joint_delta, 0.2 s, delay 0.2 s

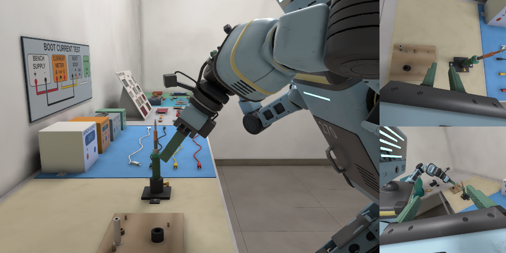R joints 64 46 30 125 -54 84 -5, 365 -285 357, 27 96 -8, 95 -27 -12, 110. L joints 151 45 -114 122 71 -63 73, 553 170 140, 57 -11 -81, -18 -98 0, 29. Torso joints 327. Camera 513 830 336, -1 -98 -21, -100 1 0

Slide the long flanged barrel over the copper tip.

L474575451459445507508500
